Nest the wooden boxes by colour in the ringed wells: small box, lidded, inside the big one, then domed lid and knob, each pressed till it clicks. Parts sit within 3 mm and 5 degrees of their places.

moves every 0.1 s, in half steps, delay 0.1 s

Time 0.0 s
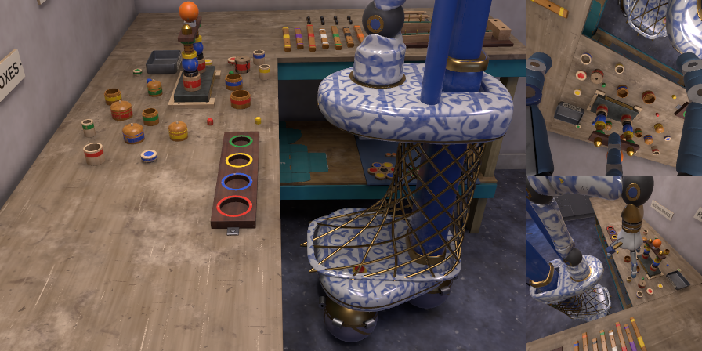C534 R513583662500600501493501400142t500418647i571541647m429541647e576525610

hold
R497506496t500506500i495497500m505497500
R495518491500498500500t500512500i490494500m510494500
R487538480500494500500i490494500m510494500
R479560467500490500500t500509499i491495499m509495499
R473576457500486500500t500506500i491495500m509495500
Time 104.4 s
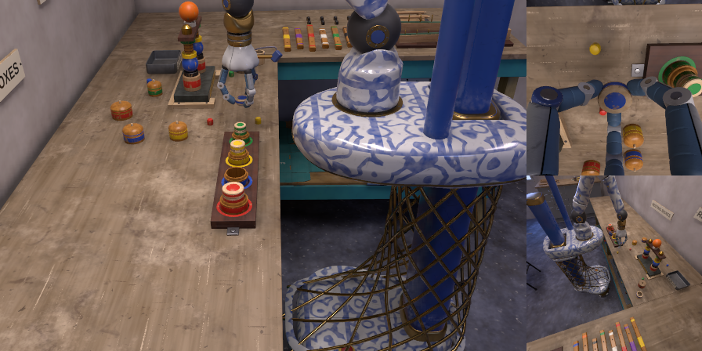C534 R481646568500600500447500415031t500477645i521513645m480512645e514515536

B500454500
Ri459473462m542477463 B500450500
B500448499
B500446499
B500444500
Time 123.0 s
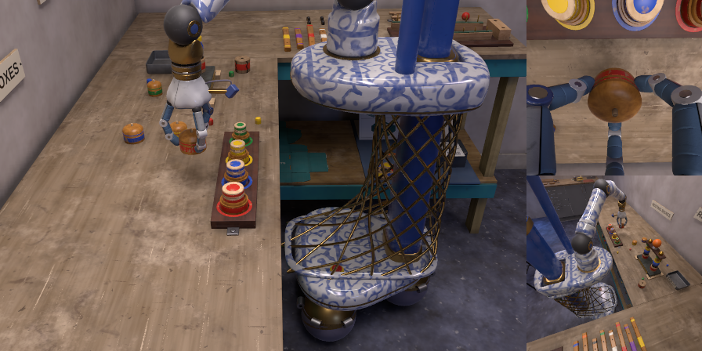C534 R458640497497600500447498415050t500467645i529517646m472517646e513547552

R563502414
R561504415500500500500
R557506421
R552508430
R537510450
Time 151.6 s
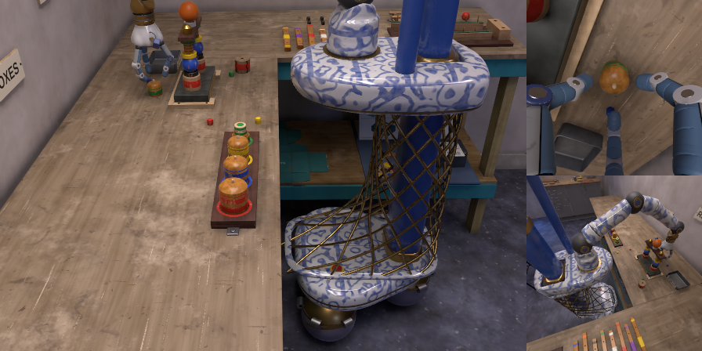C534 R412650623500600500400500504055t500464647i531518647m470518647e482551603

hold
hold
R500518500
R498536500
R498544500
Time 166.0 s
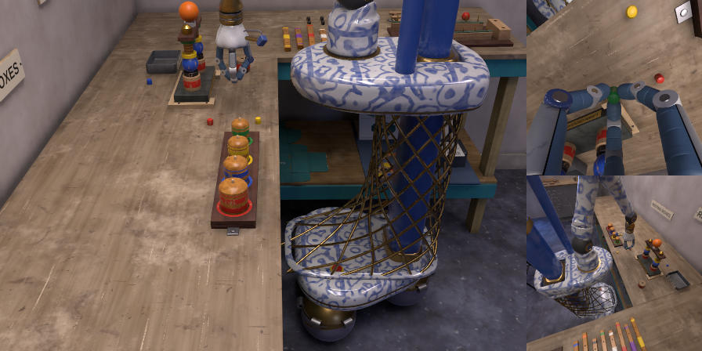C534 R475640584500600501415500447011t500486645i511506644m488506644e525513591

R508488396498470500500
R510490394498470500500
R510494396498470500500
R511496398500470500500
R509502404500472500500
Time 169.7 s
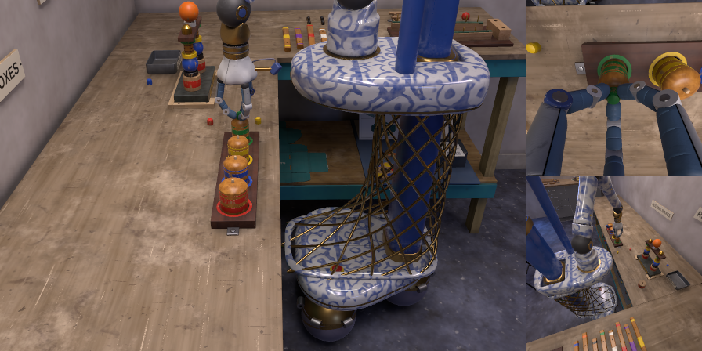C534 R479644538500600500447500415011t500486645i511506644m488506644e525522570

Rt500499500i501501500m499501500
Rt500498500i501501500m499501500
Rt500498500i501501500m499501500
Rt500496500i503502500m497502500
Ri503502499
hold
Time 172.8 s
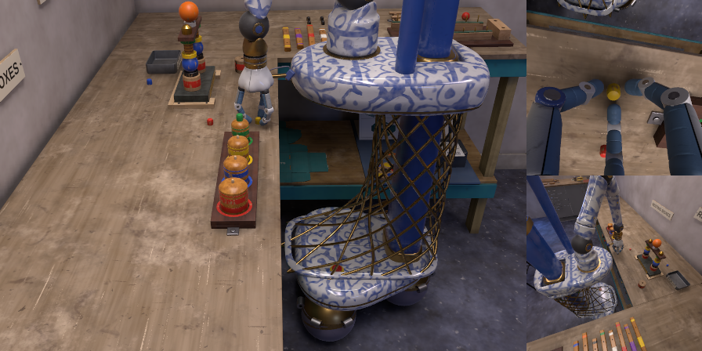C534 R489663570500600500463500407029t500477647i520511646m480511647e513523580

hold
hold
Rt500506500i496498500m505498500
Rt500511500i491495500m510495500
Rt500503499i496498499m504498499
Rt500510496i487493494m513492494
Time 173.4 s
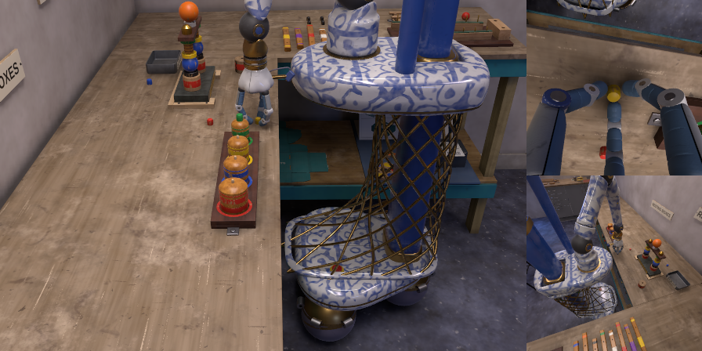C534 R489664570500600500463500407016t500485647i514508646m486508647e513523580

Rt500516491i479488487m521488486
Rt500521489i475485483m525485483
R500492500i477485484m523487484
R500478498m521488486
R499456488500502500500t500518490i483484487m516493490
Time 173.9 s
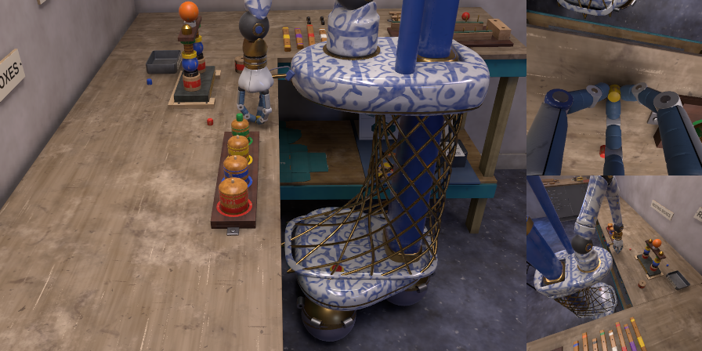C534 R489661570500600500463500407000t500491644i505506642m497500640e515522581

R495434470t500513493i486489489m512494492
R491426453500504500500t500515491i483488487m515493490
R487428435500506500500t500498503i505500504m493506506
R483438423500508500500t500502499i498496499m501502501
R482446413500508500500t500497502i505500503m494506505e526500477
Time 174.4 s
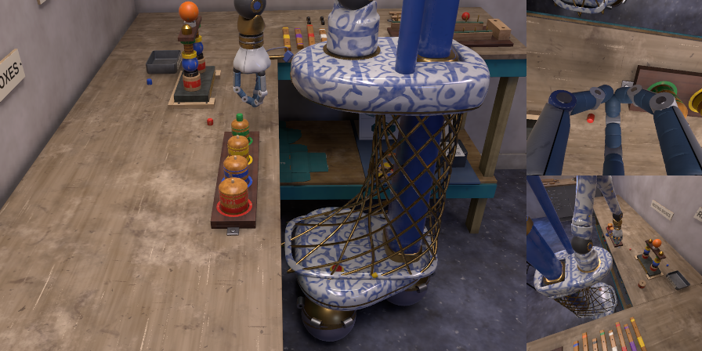C534 R487644558499600500459500409000t500489645i507506645m495501642e527515582

R483454407500508498500t500502499i497498499m500501501e514508466
R485468419500508498500t500509496i488493493m509495495
R491486459t500501500i498499499m501499500
Rt500506497i491495495m509495495
Rt500497502i504503502m496503502
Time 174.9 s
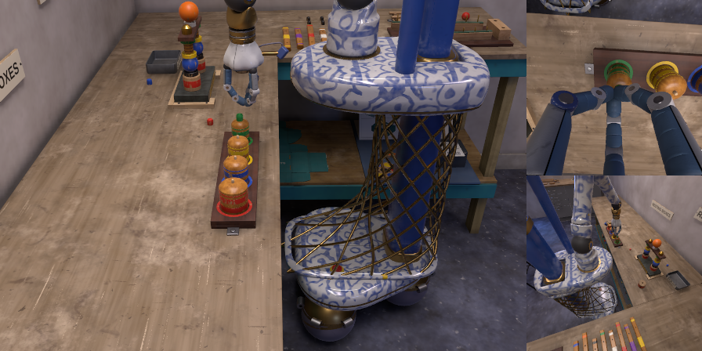C534 R483636540500600500454501411000t500491645i507503644m494503644e530517576

R500498504500500500500t500494502i507504502m493505502
R504494516500504500500t500488502i512507502m488507502
R510490535500508500500t500484500i514509501m485509501
R519484564500512500500t500486500i512508501m487507501
R526476584500516500500i508505500
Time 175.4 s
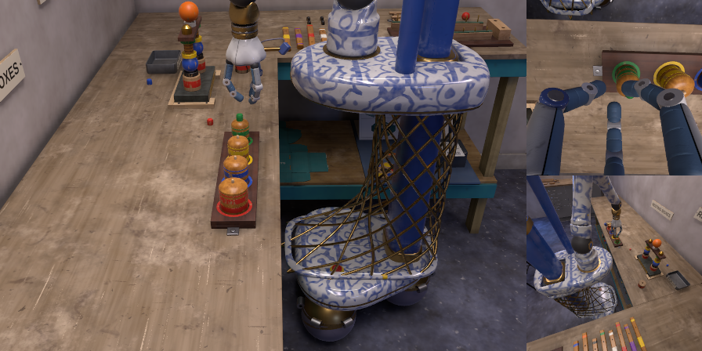C534 R486633548500600500449500414032t500475646i520512646m480512646e533513581

R528474591500518500500
R526478584500518500500
R517484560502514500500
R510490535502508500500
R504496516
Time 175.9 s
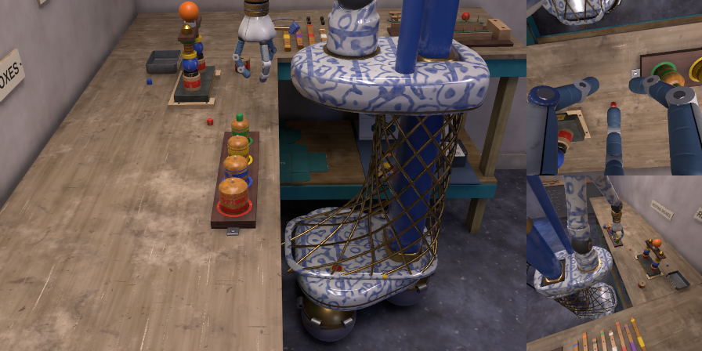C534 R491628566500600499438499422041t500472647i524514646m475514647e541508594

hold
hold
hold
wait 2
R500500498
hold
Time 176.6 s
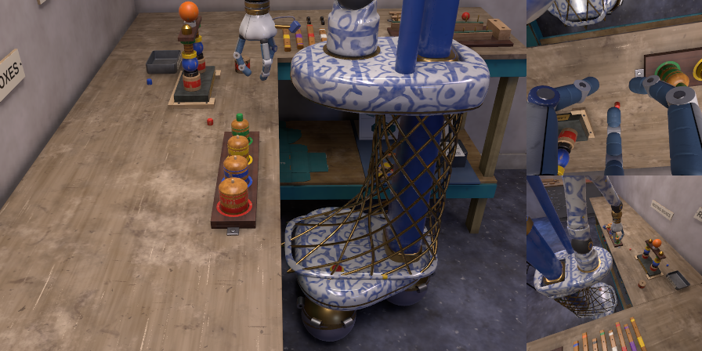C534 R492628567500600500437500422041t500472647i524514646m475514647e542507595

hold
hold
E508502
E528507
E558513
E589521
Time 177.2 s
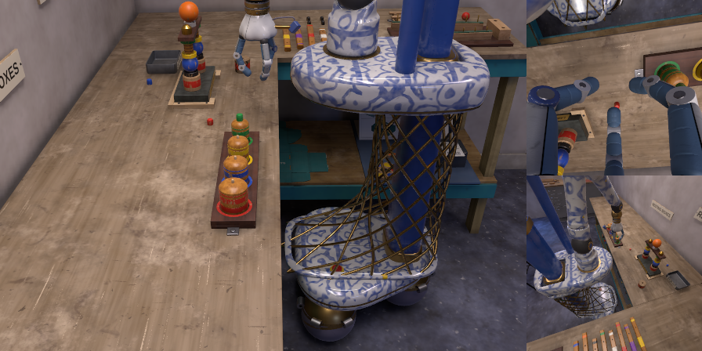C534 R492628567500600500437500422041t500472647i524514646m475514647e542507595

E617527
E638532
E650535
E652536
E644534
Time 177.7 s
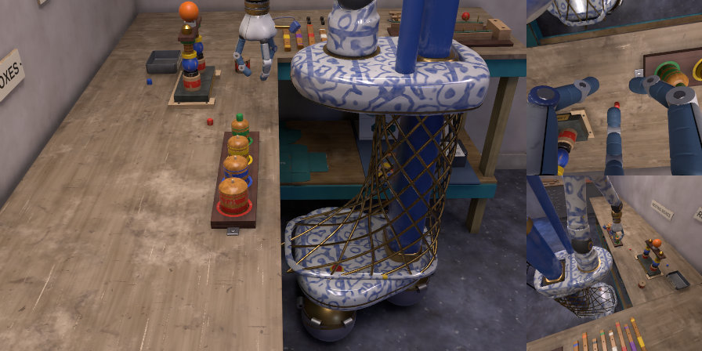C534 R492628567500600500437500422041t500472647i524514646m475514647e542507595

E627530
E601523
E568516
hold
hold
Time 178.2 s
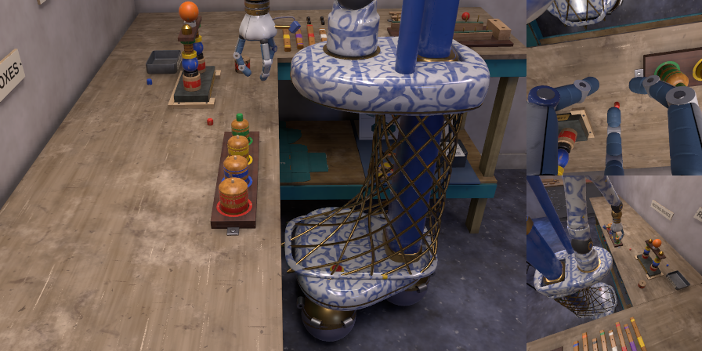C534 R492628567500600500437500422041t500472647i524514646m475514647e542507595

hold
hold
hold
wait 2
R509500495500500494500t500495500i505502500m496503500
R520500490500500487500t500490500i509505500m491505500
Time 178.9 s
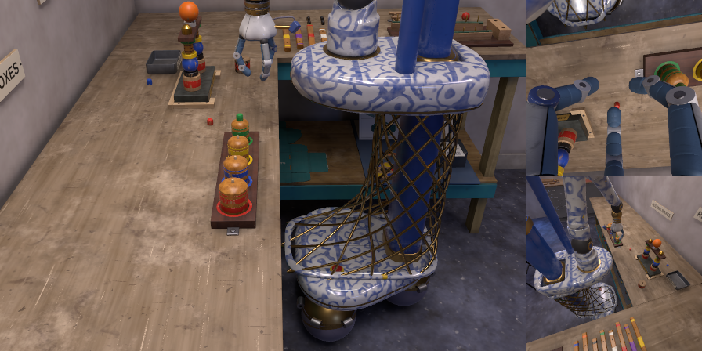C534 R492628567500600500437500422041t500471647i524514646m475514647e541508595

R534504483500500479500
R550506478497500471500
R557506474498500467500
R557506474499500465500
R553506475498500467500
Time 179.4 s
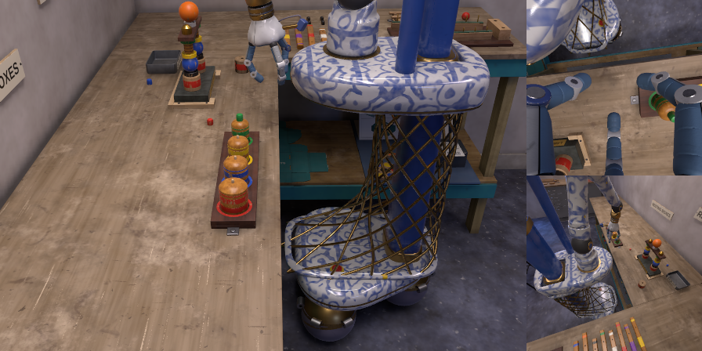C534 R505630561524597499439515422060t500462647i533519646m467519647e536510590

R547506477497500471500
R535504485500500479500
R522502489500500485500
hold
R502500499
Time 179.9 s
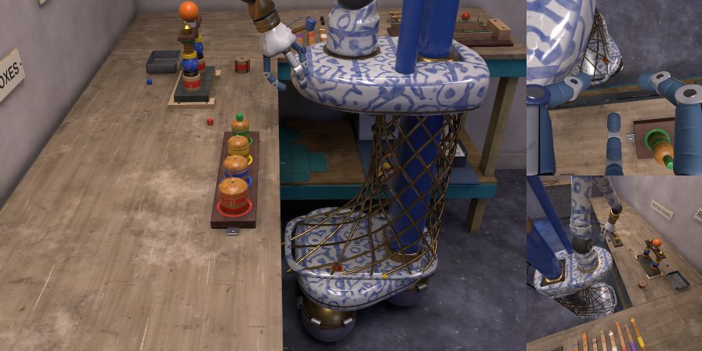C534 R515631556543590499443526422061t500462647i533519646m467519647e532512586

hold
hold
R507500487501502504500t500503500i498499500m503499500
R517502467503506510500t500509500i493496500m508496500
R529504440505512515500t500512500i490494500m511494500
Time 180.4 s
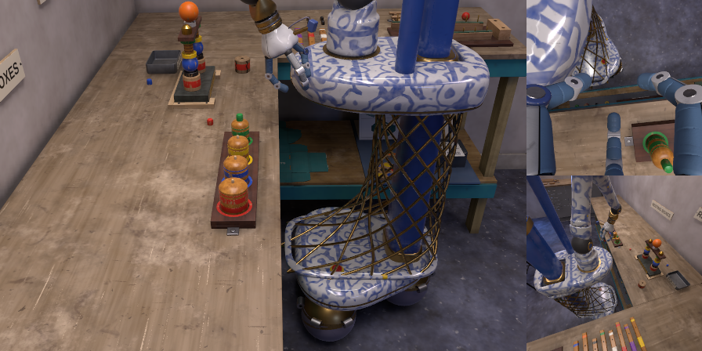C534 R517631553541591499441525423056t500465647i531518646m469518647e534512585

R537508419507518521500t500505500i496498500m504498500e539498477
R543512411508520525500t500506498i492495498m509495497e543500470
R547514410507522527500t500502500i499499500m503499500
R546518414505524528500t500503499i497498499m504498499
R546524419504524526500t500510497i488493495m512493495
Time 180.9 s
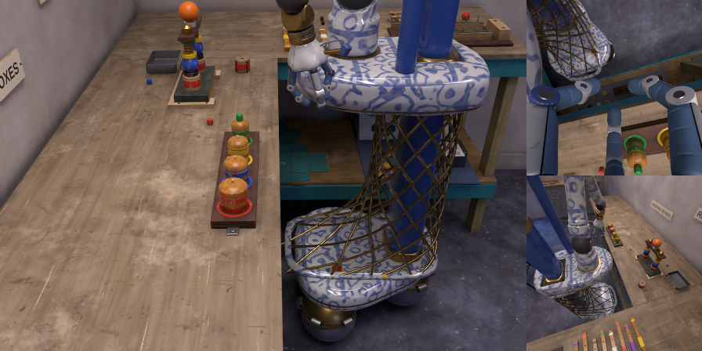C534 R528635529518598500423514438036t500474646i523513646m478513646e545513576

R546534427502524527500t500501500i499500500m501499500
R544542434502526525500t500507498i491495497m510494496
R548556439501530516500t500496502i505503503m494503503
R549570443499532509500
R547580456499534504500t500495502
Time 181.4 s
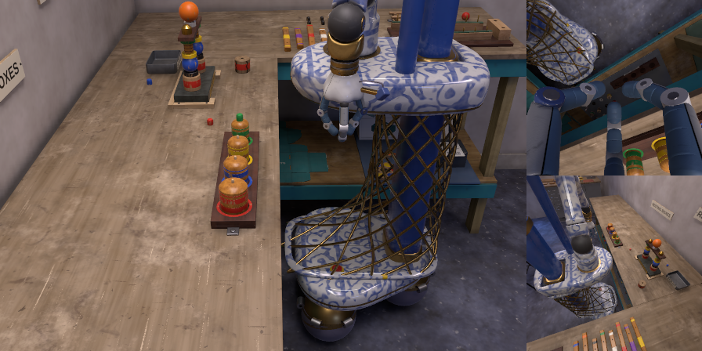C534 R540649510501600501408501462028t500477646i519511645m482510645e557522558

R547588468499536503500m496502501
R546594479498536501500
R544598488497534499500e532568442
R539600498497532499500e530568449
R537600505498532501500e521570454
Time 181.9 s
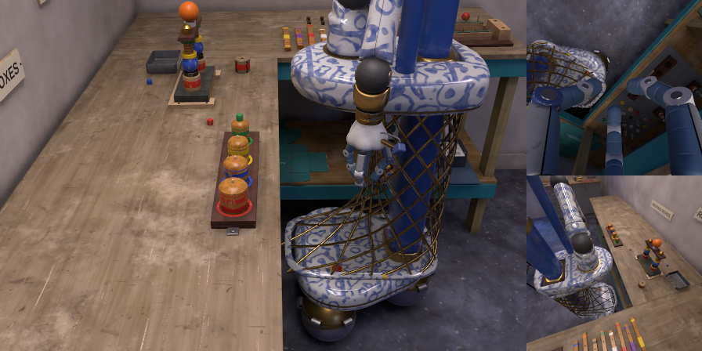C534 R552672505500600500400500491034t500475646i522512646m478512646e564536544

R538600513500532500500
R536600522500530500500
R535596531498526501500
R535594537498524501500
R533592544497524499500
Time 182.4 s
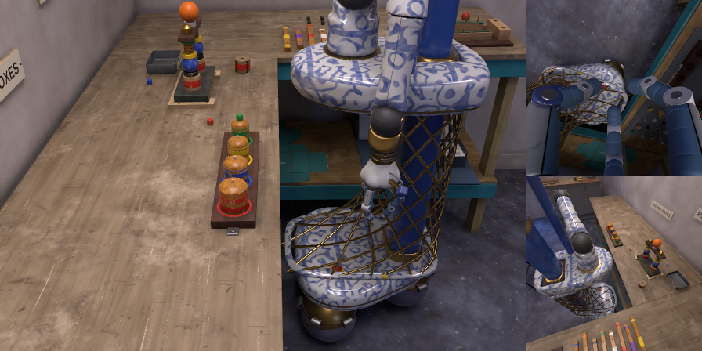C534 R563703511499600501402499521035t500475646i522512646m478512646e570561531

R530590549497524499500
R528586556500524500500
R529584560500522500500
R529582564500520500500
R527580567499520498500
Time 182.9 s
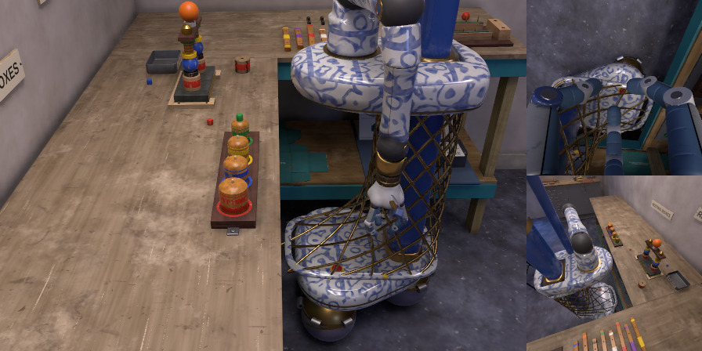C534 R571725525499600500408499540035t500475646i522512646m478512646e566578527

R525572566497518499500
R520562557498514501500
R515546541500510500500
R508526527499506498500e493536504
R504512513e494514502
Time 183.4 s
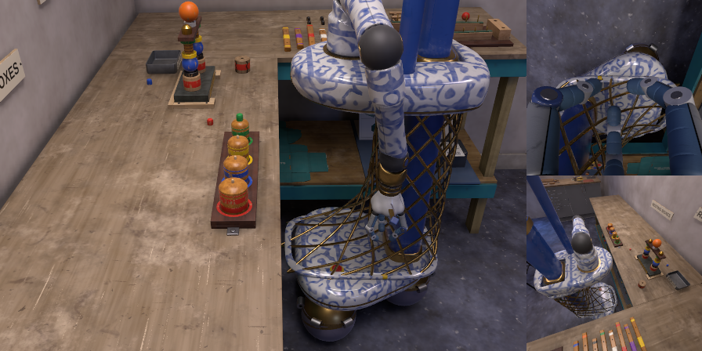C534 R577742540500600500415500553035t500475646i522512646m478512646e558601526

hold
hold
hold
R498502501
R500510500e502510499
R501520502e502520499
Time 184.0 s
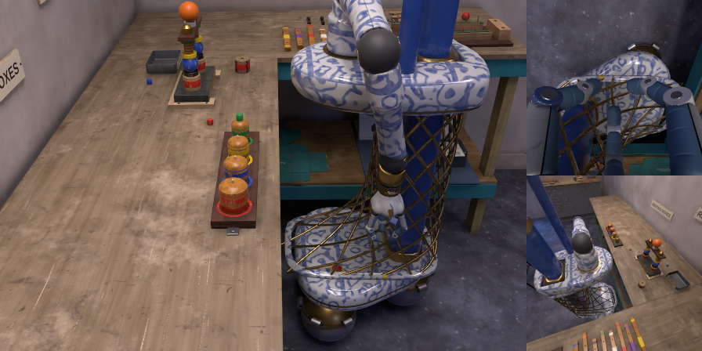C534 R577743541500600500415500553035t500475646i522512646m478512646e557602526

R501528502e500530500
R500538500e500538500
R500548500e501548502
R500548500e501546502
R499538498e500538500
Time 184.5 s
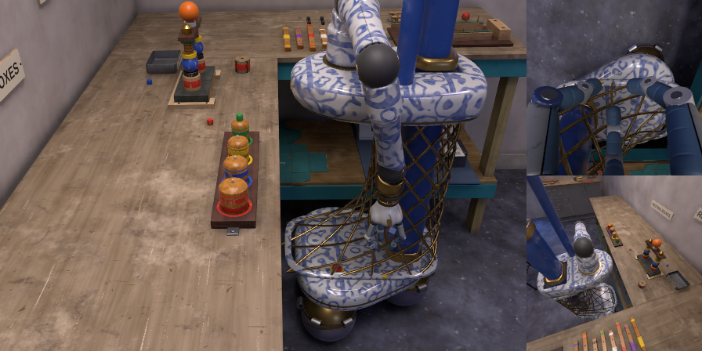C534 R577754541500600500415500553035t500475646i522512646m478512646e558614527

R500538500e500538500
R500536500e500536500
R500534500e500534500
R500534500e500536500
R500534500e500536500
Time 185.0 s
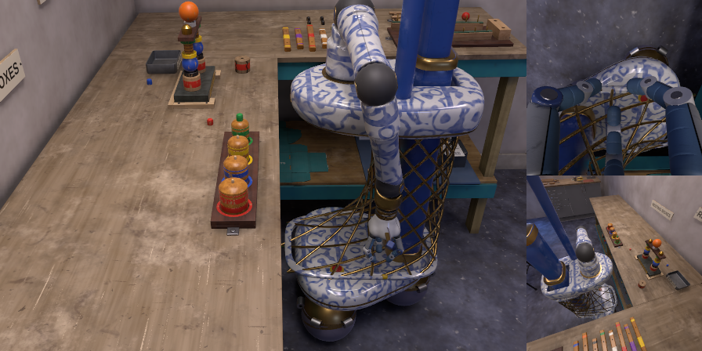C534 R577764541500600500415500553035t500475646i522512646m478512646e558624527

R500534500e498536501
R500530500e498532501
R500528500e500530500
R500530500e500532500
R500530500e500530500
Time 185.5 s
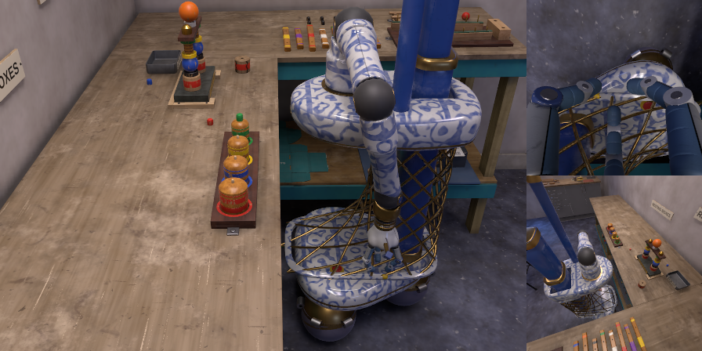C534 R577772541500600500415500553035t500475646i522512646m478512646e558632527

R500528500e500528500
R499528503e500530500
R499530503e500532500
R500530500e500532500
R501530497e500532500
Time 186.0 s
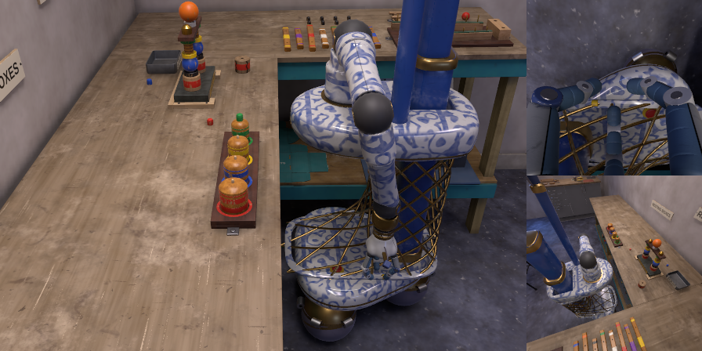C534 R577781541500600500415500553035t500475646i522512646m478512646e558640527

R500532500e500532500
R500532500e500532500
R500532500e500532500
R500532500e500532500
R500526500e499526498
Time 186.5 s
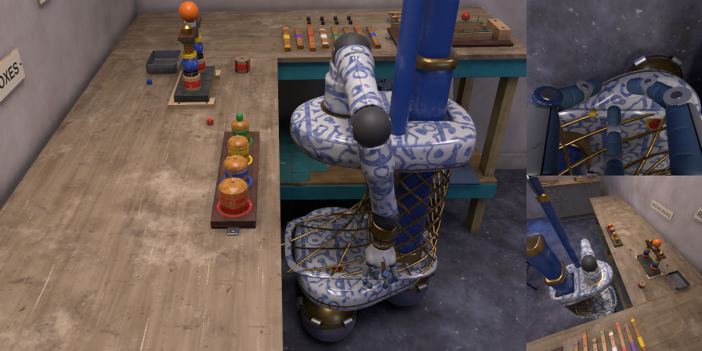C534 R577791541500600500415500553035t500475646i522512646m478512646e558651527

R500516500e499518498
Re499506498
hold
hold
R501502502
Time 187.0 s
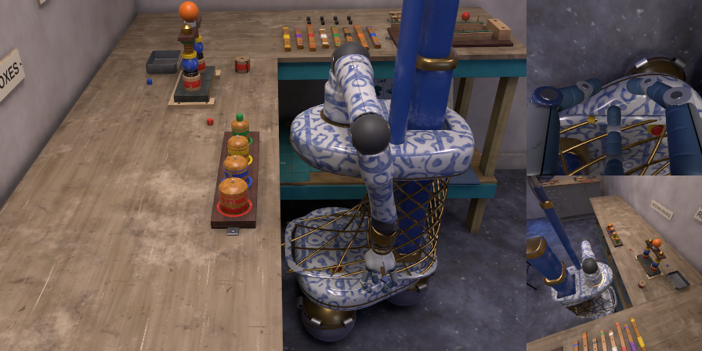C534 R577793541500600500415500553035t500475646i522512646m478512646e558653526

R506502511500496500500m501500500
R513502521500492500500
R524506536500486500500
R536510554500480500500
R542514566500478500500
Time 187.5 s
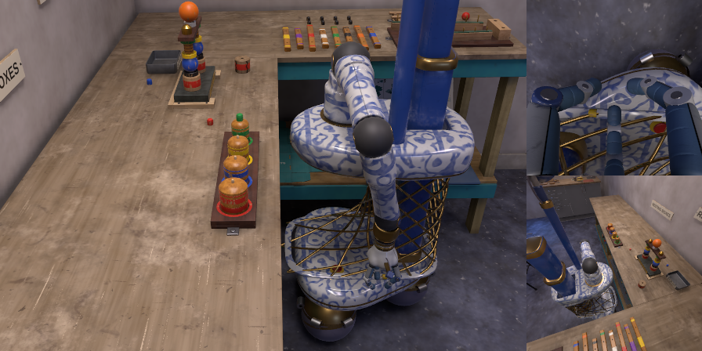C534 R581795547500600500411500546034t500475647i522512646m479512646e560655527

R542518573500476500500
R533520565500478500500
R526520555500480500500
R516514537500486500500
R509508522500492500500
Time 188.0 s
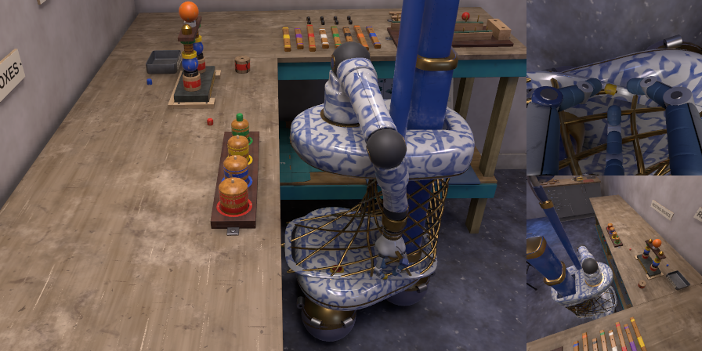C534 R591800564500600500404500527034t500475647i522512646m479512646e569665530

R504504511
R501502502
hold
hold
R503502503500486500500t500502500i498499500m501499500
R504506505500472500500t500503499i497498499m503498499
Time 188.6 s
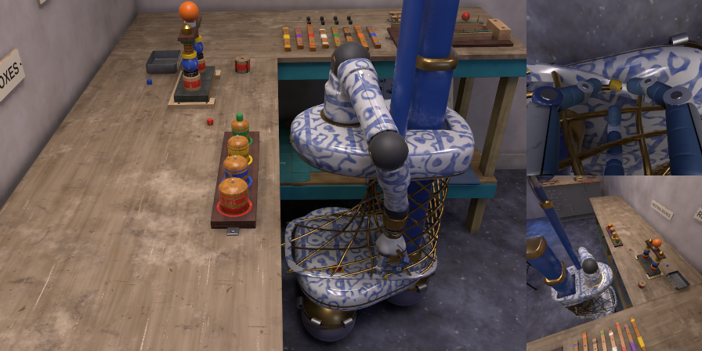C534 R591800566500600500403500525034t500475647i522512646m479512646e571667531

R502512506500470500500t500506498i493496497m507496497
R502518506502474499500t500501500i499500500m501500500e508512506
R501520504502484499500t500502499i497498499m503498499e498520507
R501522502500494500500t500498501i502501502m497502502
R500520500m498501501
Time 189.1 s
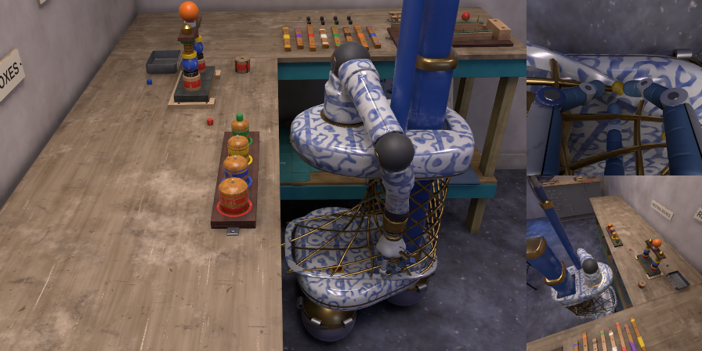C534 R592805567500600501400500502025t500479645i518510645m483510645e575671533

R500514500
R500506500
hold
hold
Rt500505500i495497500m504498500
Rt500510500i491495500m509495500
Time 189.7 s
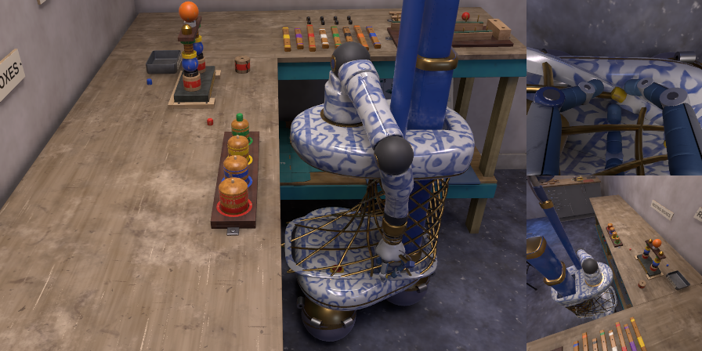C534 R592808567500600500400500501029t500477646i519511647m481511646e575672534

Rt500502500i496498499m503498499
Rt500505498i492495496m508495497
Rt500503500i499500500m499500500
Rt500503501i501501501m499501501
Rt500502501
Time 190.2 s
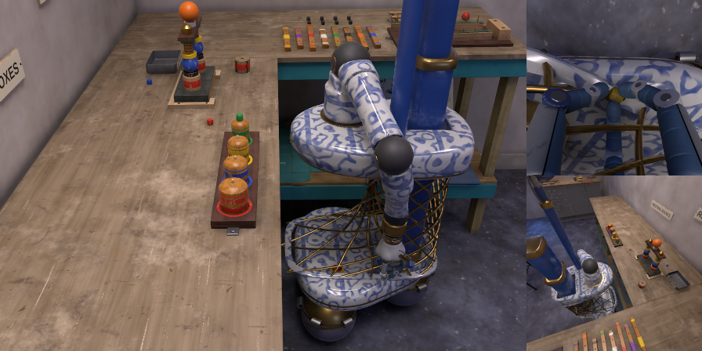C534 R592808567500600500400500501014t500485645i513506646m486507646e575672534

Rt500499500i498499499m502499499
Rt500503498i493496497m507497497
Rt500504497i491495496m509495496
Rt500505498
hold
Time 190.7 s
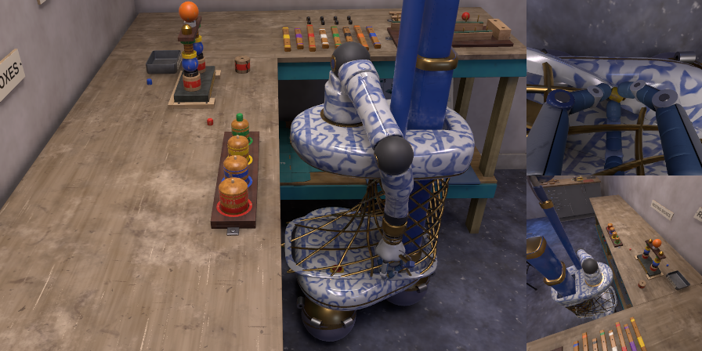C534 R592808567500600500400500501011t500488645i512506646m487507646e575672534

hold
Ri492498497
Rt500502499m508498497
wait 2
R500498500i492498496
R500494500
R500490500
R500486500
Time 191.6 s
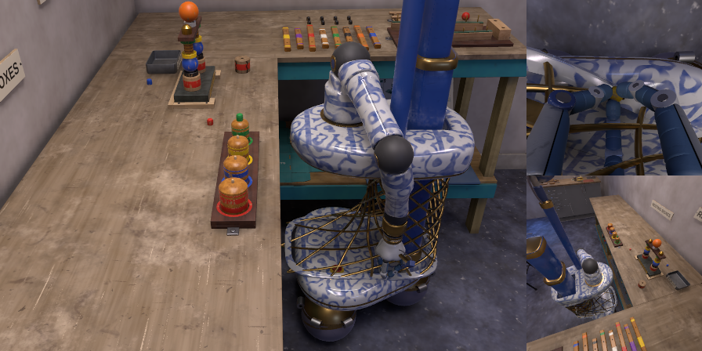C534 R592807567500600500400500501009t500489645i512505646m487506646e575671533

R500484500
R500484500
R500490500
R500496500
Ri492499496
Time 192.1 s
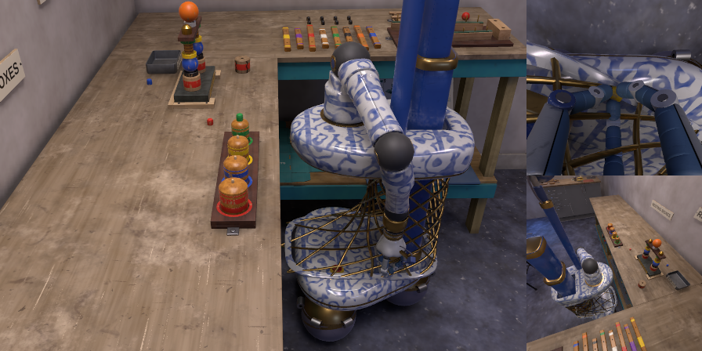C534 R592803567500600500400500501009t500489645i512505646m487506646e575669532

hold
hold
hold
hold
Rm509499496
hold
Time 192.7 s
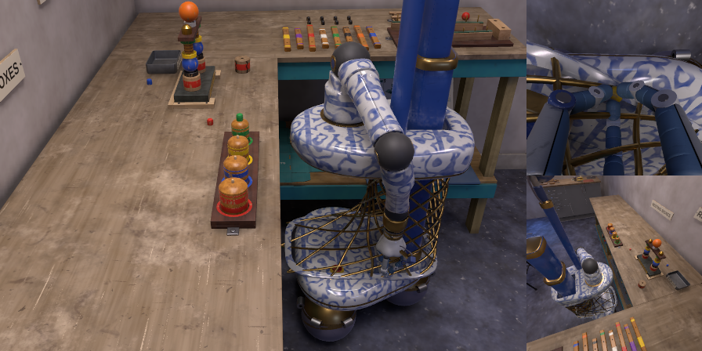C534 R592803567500600500400500501009t500489645i512505646m487506646e575669532

hold
hold
hold
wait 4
Rt500501500
hold
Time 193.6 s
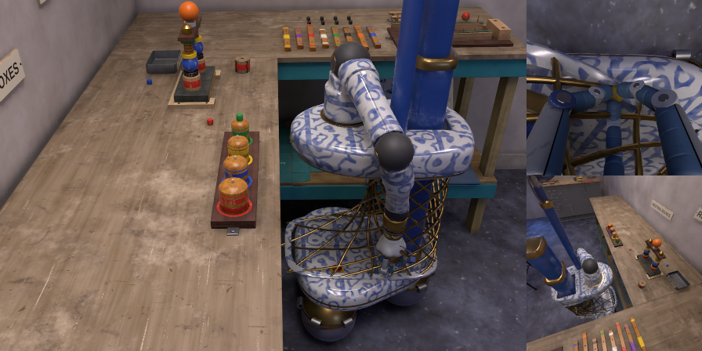C534 R592803567500600500400500501009t500489645i512505646m487506646e575669532

Ri491499496
hold
Re474508498
Re446516496
Re437522499
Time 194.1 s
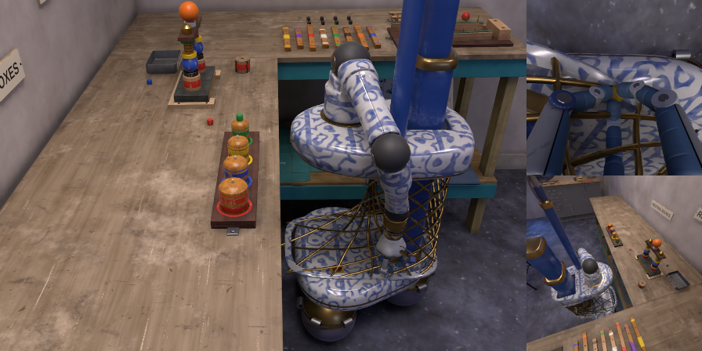C534 R592803567500600500400500501009t500489645i512505646m487507646e569671532

R499500496499502498500e446518500
R497496484499506498500e474500498
R493492464500512500500
R485488438500520500500
R479480419500526500500
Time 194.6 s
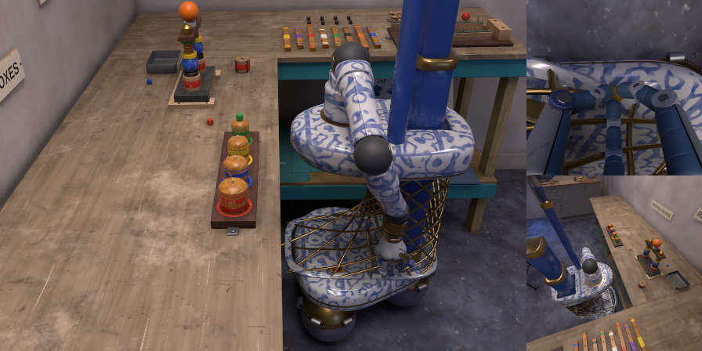C534 R590802559500600500401500511009t500489645i512505646m487507646e560669530

R476468409500524500500m509498496
R474456410500520500500
R472446417500516500500
R472436425500514500500
R470426432500512500500
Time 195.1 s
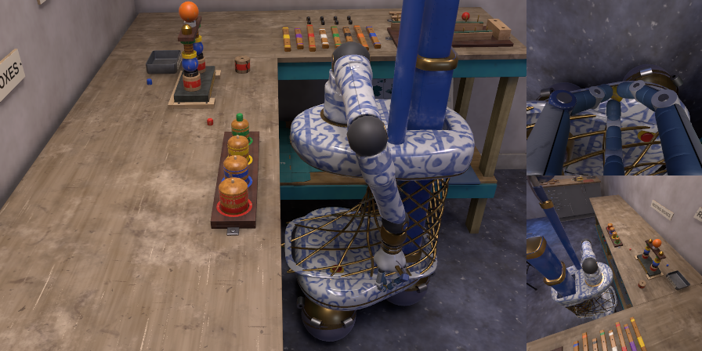C534 R582788536501600500404501529009t500489645i512505646m487506646e556649526

R471422440500510500500t500500499
R471418446501508502500
R473418454501508502500
R479430467500508500500
R481440474500506500500t500502499i493497496m507497496e541436516
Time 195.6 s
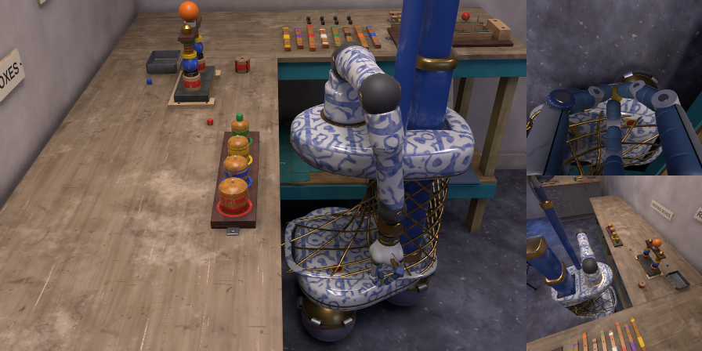C534 R575768523500600500407500537010t500489644i512505646m487506646e561627527

R482444476500506500500e483450512
R480432475501508502500
R473414473501510502500m507498497
R471406474500510500500
R471404476502510499500
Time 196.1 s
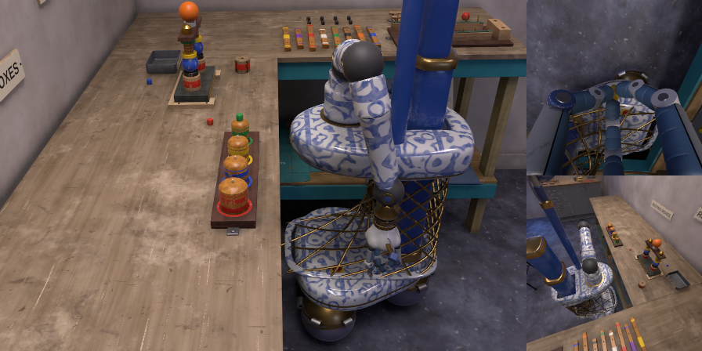C534 R569748515500600499410500544008t500490644i512504645m487505645e550610531

R471402475502512499500
R473404479502512499500e448442548
R474412483502512499500
R476420484500512500500
R484442488500508500500
